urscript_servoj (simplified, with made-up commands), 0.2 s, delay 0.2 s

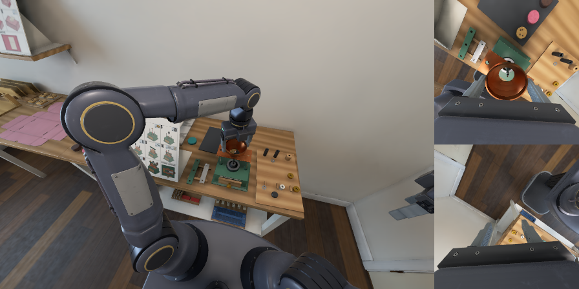R joints -41 -23 -42 98 -35 98 136, 271 -411 280, 0 0 -100, -64 77 0, 66. L joints -34 25 0 90 -17 77 70, 415 36 221, 0 0 -100, 50 -87 0, 87. Torso joints 498. Base. Camera 47 18 657, 63 16 -76, 24 -97 0
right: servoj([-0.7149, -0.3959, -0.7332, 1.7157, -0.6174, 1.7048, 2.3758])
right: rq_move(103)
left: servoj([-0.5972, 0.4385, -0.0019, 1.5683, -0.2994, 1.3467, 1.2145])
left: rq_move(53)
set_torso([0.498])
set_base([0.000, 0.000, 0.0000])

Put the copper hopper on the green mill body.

left: servoj([-0.5863, 0.4494, -0.0026, 1.5887, -0.2913, 1.3132, 1.2105])
left: rq_move(69)
